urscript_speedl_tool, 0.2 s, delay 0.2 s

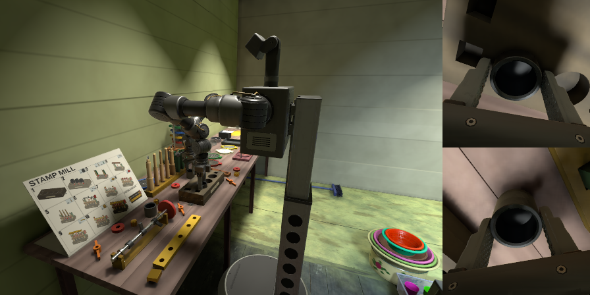R -193 548 1267, 0 100 0, -76 0 65, 53. L -98 518 1030, 0 100 0, 18 0 98, 60. Base. Camera 591, 0 29 96, 100 -1 0

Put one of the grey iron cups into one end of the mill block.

speedl(in_tool([0.000, 0.000, 0.000, 0.00, 0.00, 0.00]), a=5) # right
rq_move(160) # right
speedl(in_tool([-0.005, -0.001, 0.001, 0.00, 0.00, 0.00]), a=5) # left
rq_move(103) # left
set_base([0.000, 0.000, 0.00])
